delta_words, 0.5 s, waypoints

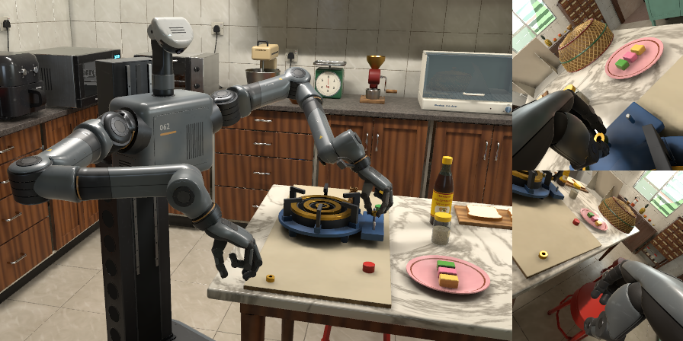R -34 558 1060, 0 100 0, 100 0 8, 30, tips 17 23 123, 26 70 125, 6 70 124, -13 40 66. L 375 591 1529, -1 100 0, -92 0 38, 11, tips 16 -30 123, 24 -57 125, 6 -57 125, -13 -42 57. Base. Camera 681, 1 29 96, 100 -2 0

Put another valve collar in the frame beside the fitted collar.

R right 0 open 1t500500500i500500500r500500500 L left 1 down 9 close 11t506464484i498519492m500518490r500501500 B500500500
